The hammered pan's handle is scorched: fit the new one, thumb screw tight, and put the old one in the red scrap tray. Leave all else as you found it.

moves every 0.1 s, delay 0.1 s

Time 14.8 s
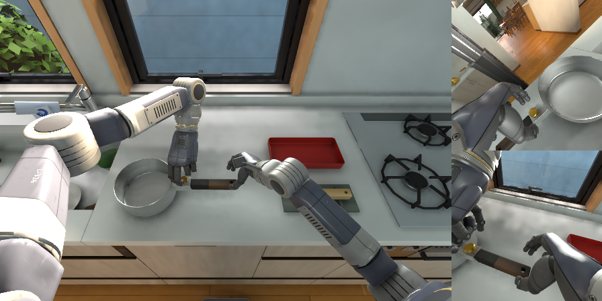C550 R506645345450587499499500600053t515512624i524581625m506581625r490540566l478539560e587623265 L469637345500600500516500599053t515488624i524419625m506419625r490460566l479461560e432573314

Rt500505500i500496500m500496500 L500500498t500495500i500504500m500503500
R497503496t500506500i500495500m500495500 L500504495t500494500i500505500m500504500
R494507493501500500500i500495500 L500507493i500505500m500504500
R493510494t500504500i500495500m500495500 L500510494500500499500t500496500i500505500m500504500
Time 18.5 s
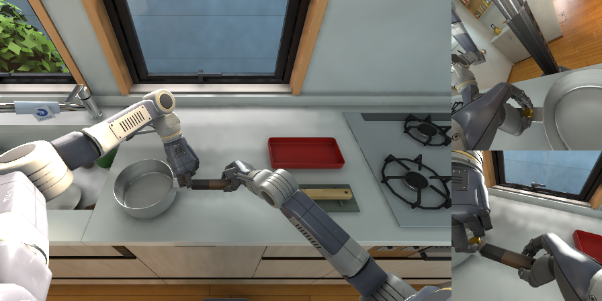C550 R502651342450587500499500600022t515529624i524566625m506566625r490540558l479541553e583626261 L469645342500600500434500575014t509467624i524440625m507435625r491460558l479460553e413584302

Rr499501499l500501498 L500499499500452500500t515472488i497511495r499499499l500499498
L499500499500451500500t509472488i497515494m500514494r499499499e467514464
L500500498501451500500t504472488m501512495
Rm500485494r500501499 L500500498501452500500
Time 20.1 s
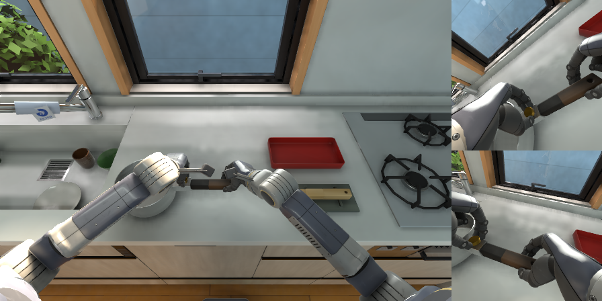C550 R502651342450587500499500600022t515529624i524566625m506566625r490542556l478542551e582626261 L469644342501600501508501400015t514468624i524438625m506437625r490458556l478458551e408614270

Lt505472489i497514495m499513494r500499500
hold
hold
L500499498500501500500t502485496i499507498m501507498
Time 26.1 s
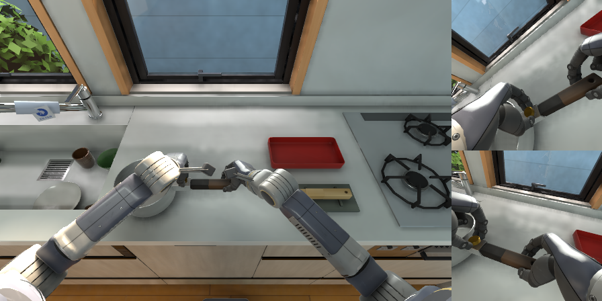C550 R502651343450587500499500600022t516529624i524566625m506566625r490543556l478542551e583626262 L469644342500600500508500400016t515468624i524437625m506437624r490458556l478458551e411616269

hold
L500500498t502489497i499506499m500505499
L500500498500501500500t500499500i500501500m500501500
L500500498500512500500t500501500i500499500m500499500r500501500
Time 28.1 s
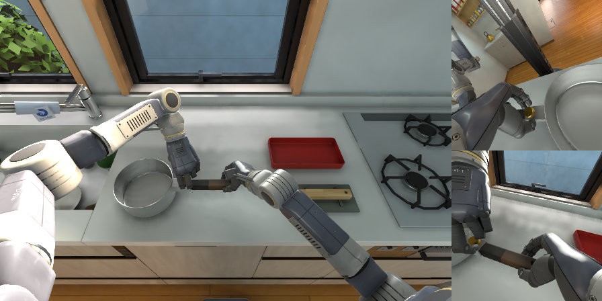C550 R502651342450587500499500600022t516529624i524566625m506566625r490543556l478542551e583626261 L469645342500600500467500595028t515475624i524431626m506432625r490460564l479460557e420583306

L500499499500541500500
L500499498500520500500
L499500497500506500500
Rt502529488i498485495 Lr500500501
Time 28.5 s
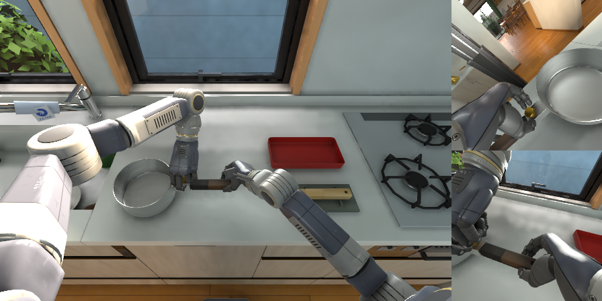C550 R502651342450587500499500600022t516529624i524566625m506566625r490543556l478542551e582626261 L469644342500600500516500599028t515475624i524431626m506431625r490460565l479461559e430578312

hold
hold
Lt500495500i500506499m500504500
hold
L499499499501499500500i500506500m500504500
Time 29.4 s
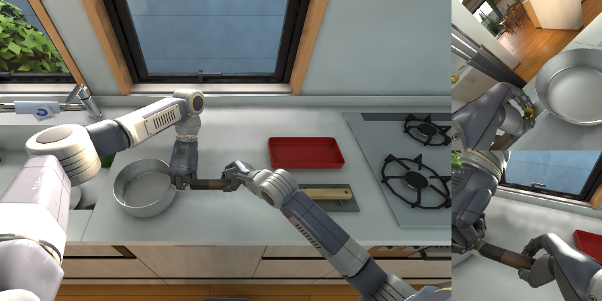C550 R502651342450587500499500600022t515529624i524566625m506566625r490543556l478542551e583626261 L469644342500600500514500599019t515470625i524437625m506436625r490460566l479461559e430578312

L499499498500478500500r500500497l501500497e489502496
L499499498500462500500t502481493i498510497m499510496r500500497
L499499498500449500500l501499498
L499499498500443499500t503482494r500500497l500500498e458518473
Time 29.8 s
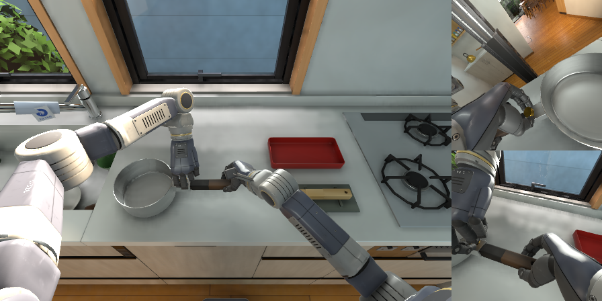C550 R502651342450587500499500600022t515529624i524566625m506566625r490543556l478542551e582626261 L469645342500600500478500598016t514468624i523437625m506436624r491460563l479461556e424580309

L499499498501442500500i499510497l500500498
L499500498501442500500r499500497l500500498e458519460
L500500499501442499500
L500500499500444499500r500499498l500499498
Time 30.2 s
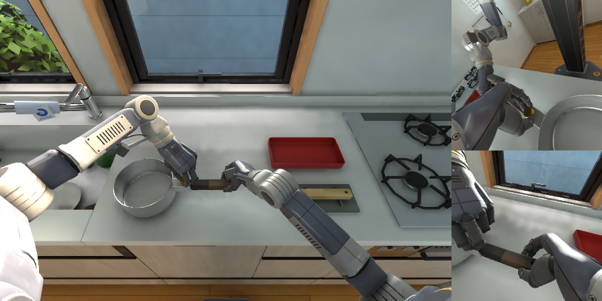C550 R502651342450587500499500600022t515529624i524566625m506566625r490543556l478542551e583626261 L469645342499600501411499545016t514468624i524437625m505437624r491460560l479460554e405589294

L500500499500446500500e476513460
L500500498500450500500
L501500498501455500500t504482494r499499499l500499499
L501500498500457500500
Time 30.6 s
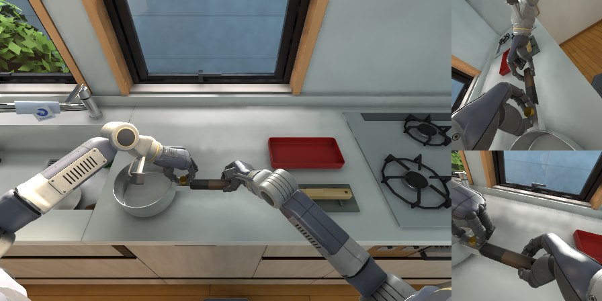C550 R502651342450587500499500600022t515529624i524566625m506566625r490543556l478542551e583626262 L469645342499600500406500465016t514468624i524437625m505437624r491459558l479459552e395595276

L501500499500457499500
L501500499500457500500i498510497m500508497r500499499
L501500499500454500500
L501500500500449500500
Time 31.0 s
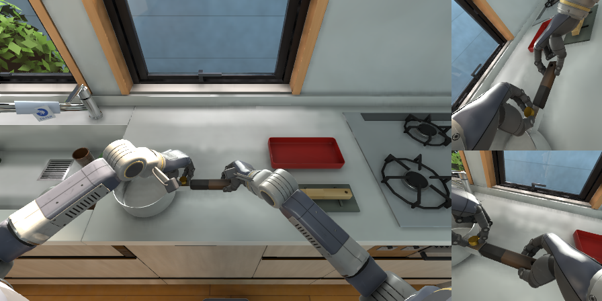C550 R502651342450587500499500600022t515529624i524566625m506566625r490543556l478542551e583626262 L469644342500600500447500415016t515468624i524437625m505437624r490459557l478459552e396603269

L501500500500453501500
L500500499500472501500
L500500499500490501500
hold
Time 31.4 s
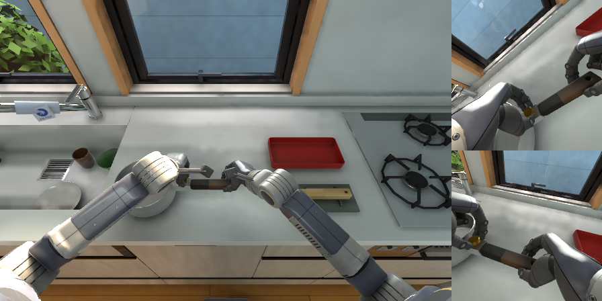C550 R502651343450587500499500600022t515529624i524566625m506566625r490543556l478542551e582626261 L469644342500600501506501400016t515468624i524437625m505437624r490458556l478459551e409614270

hold
hold
hold
Lt502484495i498509497m500507498r500499499
L499500498500505500500t501493498i499504499m500503499e494495499
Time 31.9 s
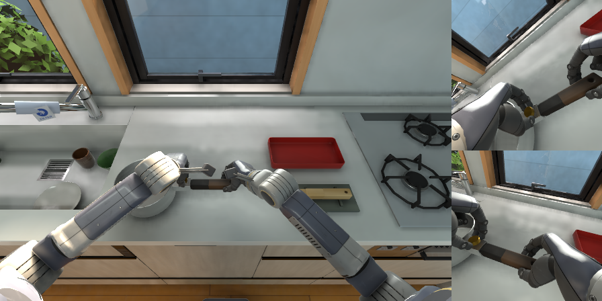C550 R502651343450587500499500600022t515529624i524566625m506566625r490543556l478542551e583626262 L469644342500600500508501400016t515468624i524437625m505437624r490458556l478459551e410615270

L499500498500524500500t500501500i500499500m500499500r500501500e478485494
L499500498500544500500t500502500i500498500m500498500r500501500
L499500498500549500500t499503500i500497500m500496500
L499500499500547500500t499503500i500497500m500496500
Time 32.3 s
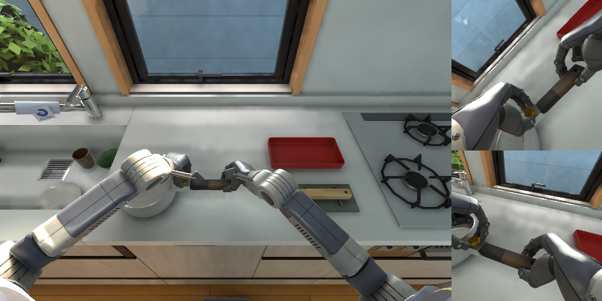C550 R502651342450587500499500600022t515529624i524566625m506566625r490543556l478542551e582626261 L469645342499600500472500404019t516470624i524435625m505436625r490458556l478459551e401608268

L500500500500546500500m500498500
Rt504529489i497485495 L500499501500544500500
L500498500500544499500t500501500r500500501
L501498500500546499500t500501500l500500501
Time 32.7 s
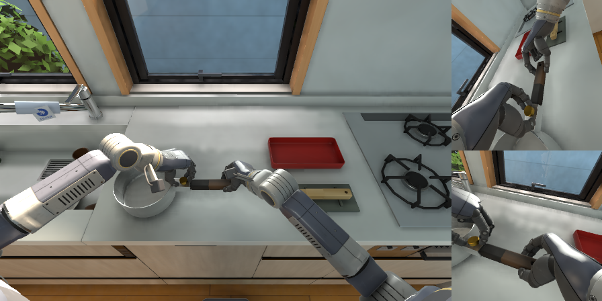C550 R502651342450587500499500600022t515529624i524566625m506566625r490543556l478542551e583626261 L468645342498600500417499444025t515473624i524432625m505433625r490458556l478459551e392594273

L501498500500549500500r500500502
L502499500500552500500
L502499500500553500500l500501501e531486543
L502499500500554500500
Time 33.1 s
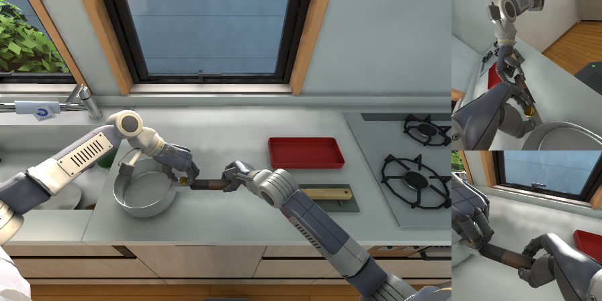C550 R502651342450587500499500600022t515529624i523566625m506566625r490543556l478542551e583626261 L468645342499600501401499515026t515473624i524432625m505433625r490459558l478459552e400590287

L501499500500555500500t500501500m500499500r500501504l500500502e541481541
L501499499500554500500m501499500l500500503
L501499499500554501500i500499500l500500503
L501500499500554501500t500501500r500500502l500500503e544483525
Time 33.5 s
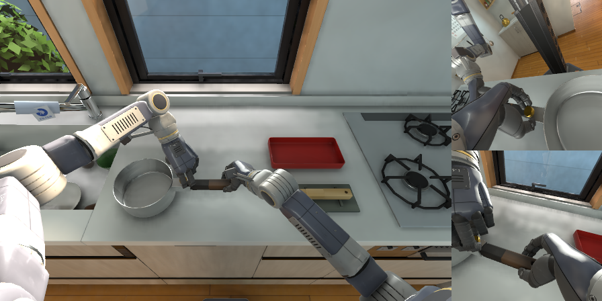C550 R502651342450587500499500600022t515529624i523566625m506566625r490543556l478542551e583626261 L469644342501600501445500583026t515474624i524432625m506432625r490459561l478459554e416582304

L501500499500552501500m500499500r500500502
L500499499500535501500r500500502
L500499498500515500500r500500503l501502503
L499500498
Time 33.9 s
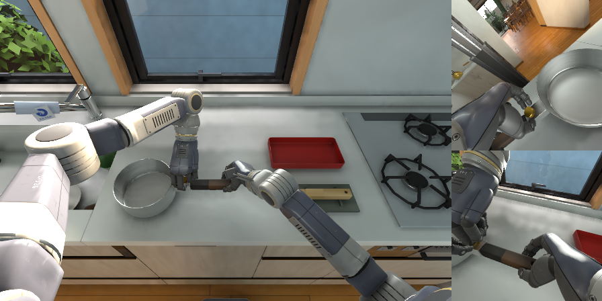C550 R502651342450587500499500600022t515529624i523566625m506566625r490543556l478542551e582626261 L469644342500600500513500599028t515475624i524431625m506432625r490460564l478459557e430577312

hold
hold
hold
Lt500498500i500503500m500502500
Rt502529489i499485495 Lt500496501i500505500m500504501
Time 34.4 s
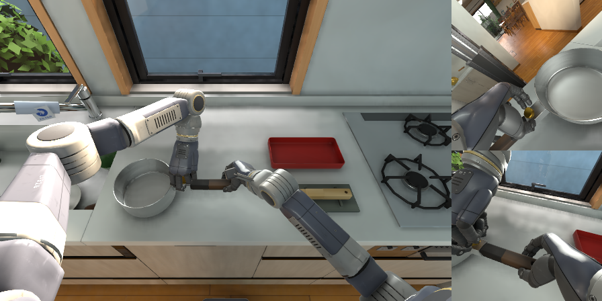C550 R502651342450587500499500600022t515529624i523566625m506566625r490543556l478542551e582626261 L469644342500600500516500599028t515475624i524431625m506431625r490460566l479461560e430577312

L499499498501499500500
L499499499501498500500t500496500i500505500m500504500
L500499499500497500500t500498499i499501499m500501499
L500499499500495500500t501492497i499504499m500504498r500500499l500500499
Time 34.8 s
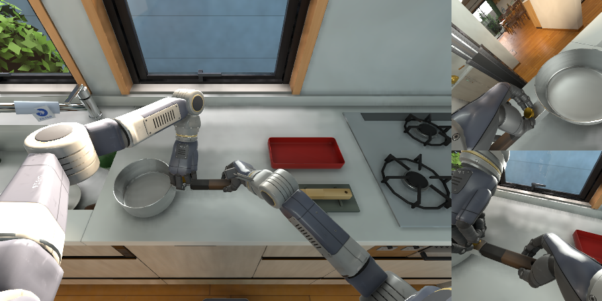C550 R502651342450587500499500600022t515529624i523566625m506566625r490543556l478542551e583626261 L469644342500600500514499599020t515471625i524437625m506435626r490460566l479461560e430577312

L500499499500488500500t502484495i499506498m500507497r500500497l501500497
L499499498500479500500t502479493i499509497m500510496e489501496
L499499498500463500500t502481494i499509497r500500497
L499499498500449500500m499510496r500500497l501500497
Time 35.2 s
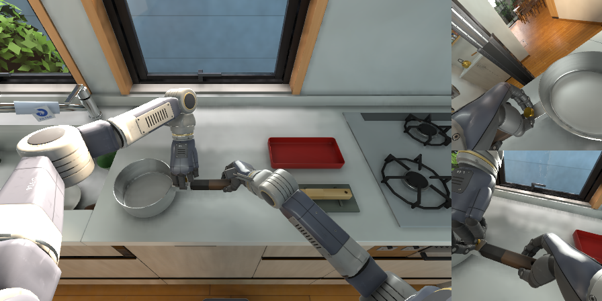C550 R502651342450587500499500600022t515529624i523566625m506566625r490543556l478542551e582626261 L469644342500600500488500599016t514469624i524438625m507436625r490460563l479461557e427578311

L499500498501443499500t503481494e457517473
L499500499501442499500r500500497
L499500499500442500500t504482494r500500497l500500498e457518460
L499500499500442500500
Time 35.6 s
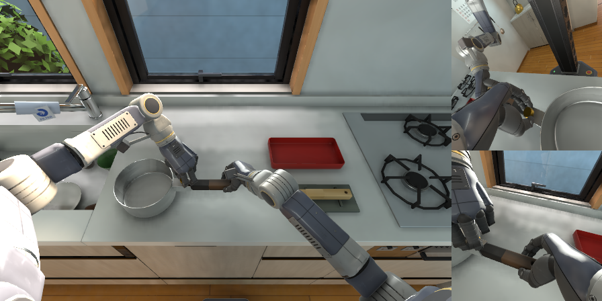C550 R502651342450587500499500600022t515529624i523566625m506566625r490543556l478542551e583626261 L469645342500600501417499555016t514468624i524438625m506436625r491460560l480461555e410585299

L500500499501444499500e467515456
L500500499501446499500i498509497r499499498l500499498
L500500498501450500500
L501500498500455500500e493518471
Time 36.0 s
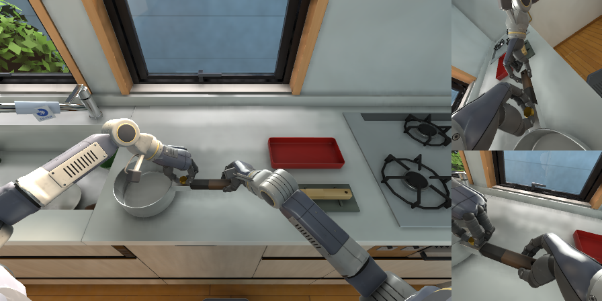C550 R502651342450587500499500600022t515529624i524566625m506566625r490543556l478542551e583626262 L469645342500600501403500474016t515468624i524438625m506436625r490460558l479460552e395591280

L501500499500457500500
L501500499500456500500r500498499l500499499e507523483
L501500499501456500500
L501500500501454500500
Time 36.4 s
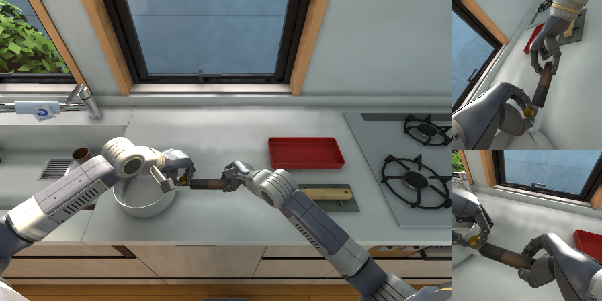C550 R502651342450587500499500600022t515529624i524566625m506566625r490543556l478542551e583626262 L469644342500600500440500420016t515468624i524438625m506436625r490458556l479459551e395600270

L500500500500448500500
L500499500500453500500
L500499500500473501500e520511510
L499500500500491501500
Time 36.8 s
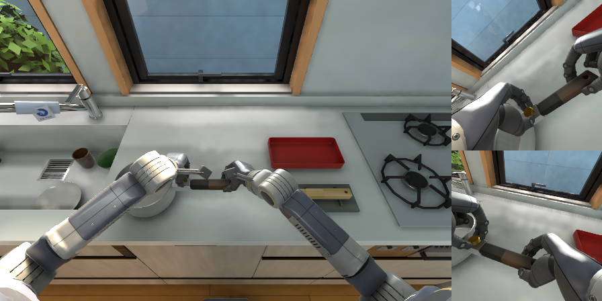C550 R502651343450587500499500600022t515529624i524566625m506566625r490543556l478542551e582626262 L469644342500600500504500400016t515468624i524438625m506437625r490457556l478459551e408614269

hold
hold
L499500499500500501500
hold
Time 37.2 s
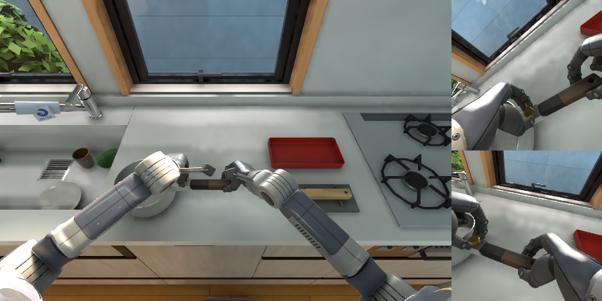C550 R502651342450587500499500600022t515529624i524566625m506566625r490543556l478542551e583626261 L469644342500600501508501400016t515468624i524438625m506437624r490457556l478459551e409614271

hold
L499499498500501500500t500490497i499506498m500505498
L499499498500505500500t500499500i500501500m500501500
L499500498500524500500t500501500i500499500m500499500
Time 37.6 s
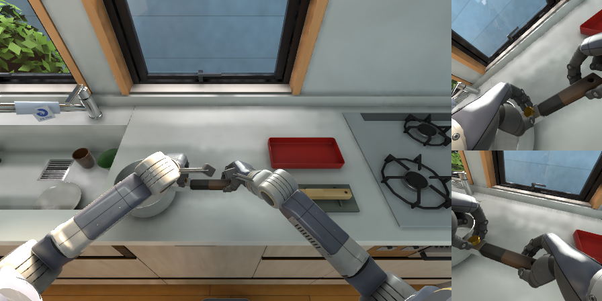C550 R502651342450587500499500600022t515529624i524566625m506566625r490543556l478542551e582626261 L469644342500600501507501400016t515468624i524437625m506437625r490457556l478459551e409614270

L499500498500544501500t500502500i500497500m500497500e465474493
L499500498500550501500t500503500i500497500m500496500
L499500499499548500500i500498500
L499499500499546499500t500502500m500499500
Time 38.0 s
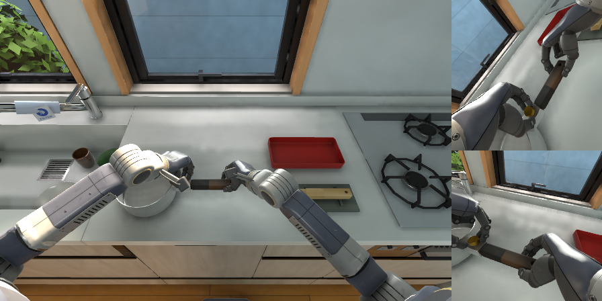C550 R502651343450587500499500600022t515529624i524566625m506566625r490543556l478542551e583626262 L469645342498600500448499415023t516471624i525433625m506434625r490457556l478459551e398605269

L499499501500544499500
L500498501500544499500
L501498500500547499500i499501499
L501498500500549499500
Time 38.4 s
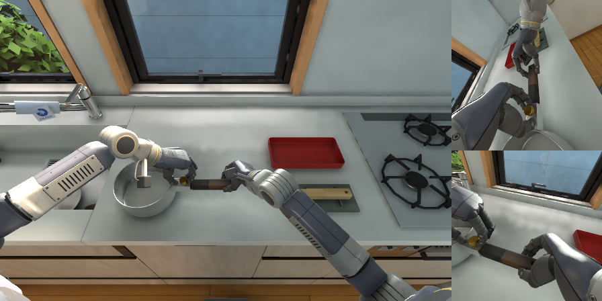C550 R502651342450587500499500600022t515529624i524566625m506566625r490543556l478542551e583626262 L468645342498600500406499467025t516473624i525432625m506433625r490457556l478459551e393593276

L501499500500551499500
L501499500500553500500e530485543
L501499500500555500500i500501500
L501499500500555500500e541481540
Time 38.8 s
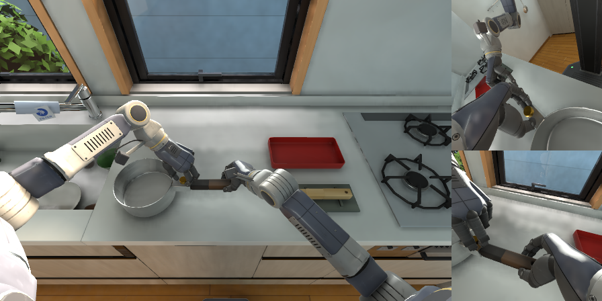C550 R502651342450587500499500600022t515529624i524566625m506566625r490543556l478542551e583626261 L468644342500600500411500545025t516473624i524433624m506433625r490457556l478459551e403588292

L501499500500554500500
L501499499501554501500e544482530
L501500499501554501500
L501499499500552501500t500501500r500501502l500501501
